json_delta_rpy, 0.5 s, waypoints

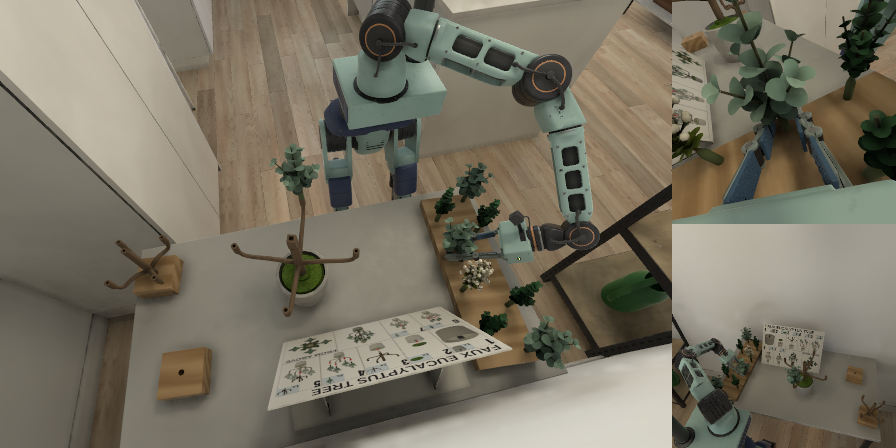R 446 111 53, -28 -81 -51, -95 33 0, 31. Base. Camera 756 -263 843, -51 8 -86, 21 98 -3

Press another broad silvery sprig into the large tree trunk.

{"arm": {"position": {"x": 0.2, "y": 0.0, "z": 0.4}, "grip": 0.00}, "base": {"forward": -0.2, "left": 0.1, "turn_left": 0.0}}
